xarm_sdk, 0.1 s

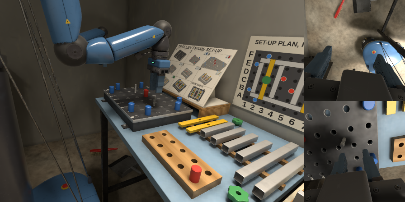R 434 -231 143, 0 1 -100, -5 -100 -1, 36. L 433 464 132, 0 0 -100, 0 -100 0, 94. Base. Camera 35 -771 331, 54 77 -34, 83 -55 9
right.set_servo_cartesian([433.6, -231.3, 143.0, -179.6, -0.1, -3.1])
right.set_gripper_position(324)
left.set_servo_cartesian([433.0, 463.7, 132.0, 180.0, 0.0, 0.0])
left.set_gripper_position(850)
base.move(0.0, 0.0, 0.0)

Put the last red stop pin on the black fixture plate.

right.set_servo_cartesian([413.5, -291.0, 142.2, -180.1, 0.1, -3.1])
left.set_servo_cartesian([433.3, 464.2, 131.6, 180.0, 0.0, 0.0])
base.move(0.0, 0.1, 0.0)
